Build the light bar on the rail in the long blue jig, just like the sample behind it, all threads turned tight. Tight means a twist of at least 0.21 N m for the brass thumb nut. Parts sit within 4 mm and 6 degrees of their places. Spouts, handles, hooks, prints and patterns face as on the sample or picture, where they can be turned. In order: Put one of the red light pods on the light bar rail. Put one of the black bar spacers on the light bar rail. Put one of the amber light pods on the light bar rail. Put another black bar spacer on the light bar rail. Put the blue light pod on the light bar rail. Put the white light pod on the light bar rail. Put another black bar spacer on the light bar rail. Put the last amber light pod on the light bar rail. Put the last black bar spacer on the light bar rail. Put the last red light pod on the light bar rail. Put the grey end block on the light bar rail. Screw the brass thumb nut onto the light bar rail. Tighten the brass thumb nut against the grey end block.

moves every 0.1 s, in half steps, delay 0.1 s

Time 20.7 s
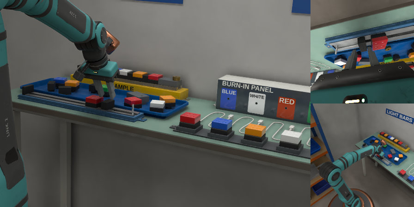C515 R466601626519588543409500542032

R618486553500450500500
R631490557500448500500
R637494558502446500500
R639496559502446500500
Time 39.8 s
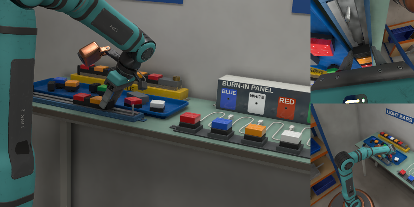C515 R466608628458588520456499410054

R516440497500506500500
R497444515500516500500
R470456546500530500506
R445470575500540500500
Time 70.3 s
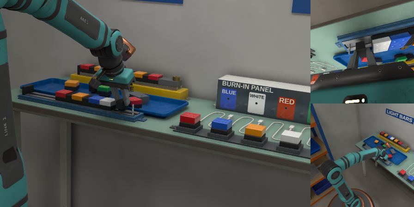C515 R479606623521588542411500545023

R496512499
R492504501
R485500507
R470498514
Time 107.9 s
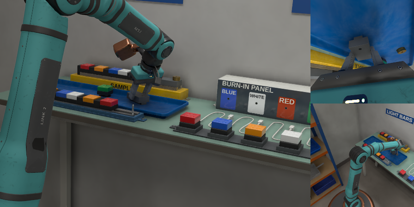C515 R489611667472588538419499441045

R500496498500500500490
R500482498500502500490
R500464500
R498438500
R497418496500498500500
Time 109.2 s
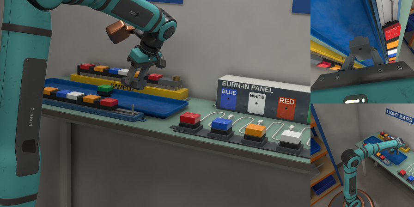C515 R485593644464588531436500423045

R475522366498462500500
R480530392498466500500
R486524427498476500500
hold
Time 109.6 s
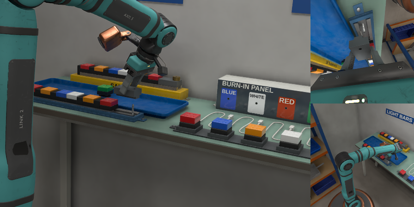C515 R481596624458588523452500412045

R497506482
hold
hold
hold
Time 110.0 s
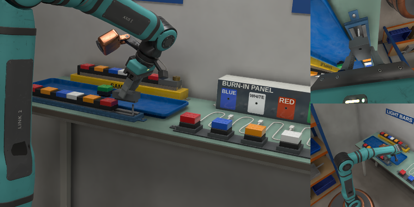C515 R481598621458588521455499410045

hold
R497502496
R497506496
R497510496
R499514496
R500518498
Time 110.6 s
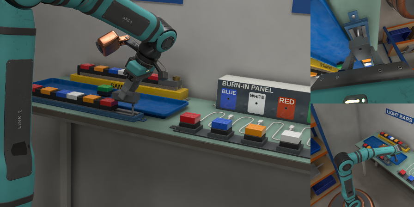C515 R481599621458588521455500410045

R500522498
R498528498
R498534498
R497536496
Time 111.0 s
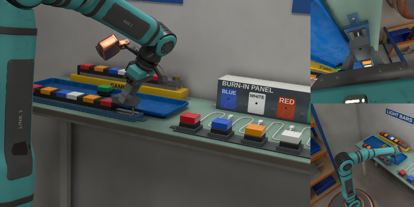C515 R481602621458588521455500410045

R497534496
R497526496
R497518496
R497512496
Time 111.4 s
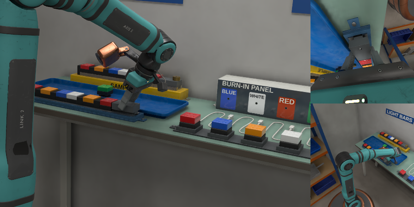C515 R481608621458588521455500410045

hold
hold
hold
R497500496498498500510
R497500496498498500509
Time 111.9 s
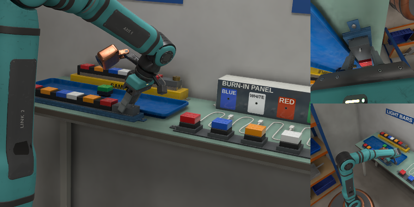C515 R481609621458588521455500411045

hold
hold
R502492498
R507480495
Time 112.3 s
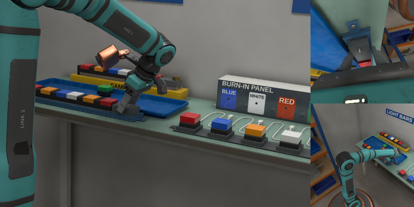C515 R480610620457588520456499410054

R515464491
R522448488
R519442490499494496500
R504446501499486492500
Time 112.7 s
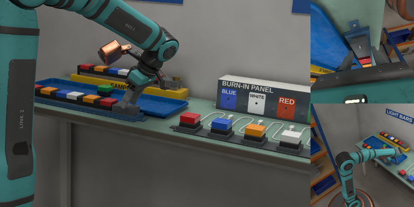C515 R483604619457588520456499410054

R485458519496474489488
R468472537495464485500
R456486549495458483500
R450492556494454481500
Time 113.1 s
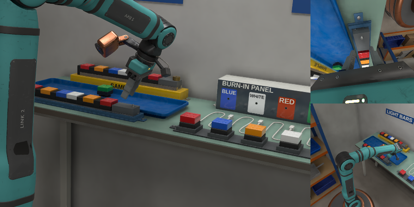C515 R481598622461591513468500405042

R444496559496454478500
R443498564496452478500
R443498564498452480500
R445498565500452480500
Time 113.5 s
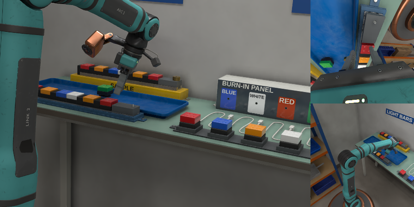C515 R473598632470595502493500400042

R445498565502454479500
R444498568502454479500
R444496568504454479500
R444498570506452480500
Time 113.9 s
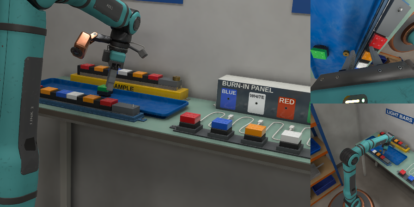C515 R464598642481598496518499402042

R446500569506452480500
R446504569509452482500
R449512565509456482500
R455518555509458484500
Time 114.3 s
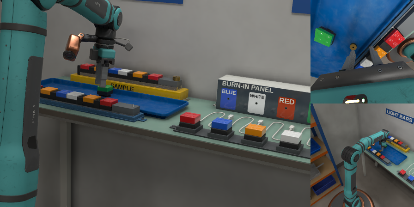C515 R456599653493600496543499410042

R467516539508466486500
R482512522
R492504510
hold
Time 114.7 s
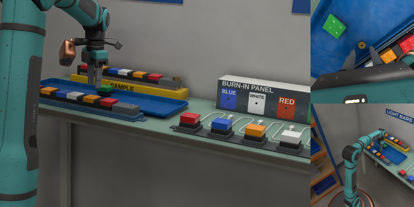C515 R451601659500600499557499418042

R500498500502498500500
hold
hold
hold
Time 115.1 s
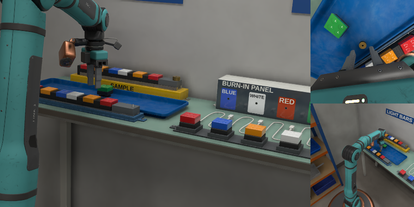C515 R450602660500600500559499419042

hold
R502524498
R501548496
R501566496
R500566498
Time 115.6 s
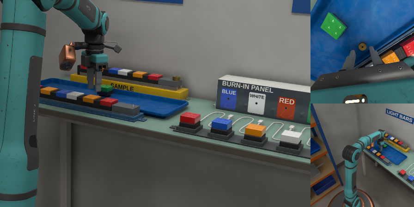C515 R451606660500600500559499419042

R499552496
R500534498
hold
hold
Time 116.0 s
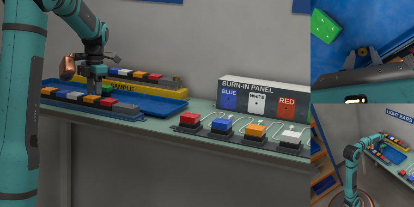C515 R451614660500600500559499419042

R502502498
R502500498500500500460
R502498498500500500460
R500498498500500500461
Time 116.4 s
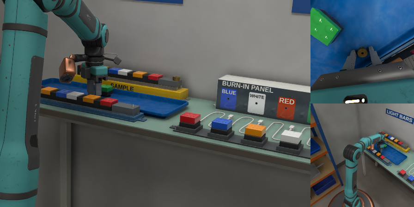C515 R451615659500600500559499419029

hold
R500494498
R500482498
R500464498
R500438498
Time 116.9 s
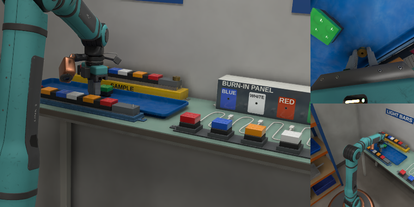C515 R451614660500600499559499419027

R503420495
R513420483500498500500
R528432466500494500500
R550450442500492500500
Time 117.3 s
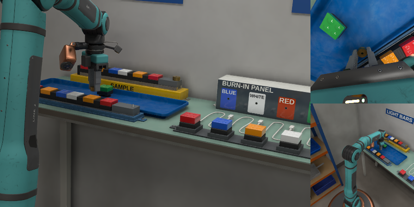C515 R451603659500600500559499420027

R568460420500488500500
R581466403500488500500
R588470394500486500500
R591472389500486500500
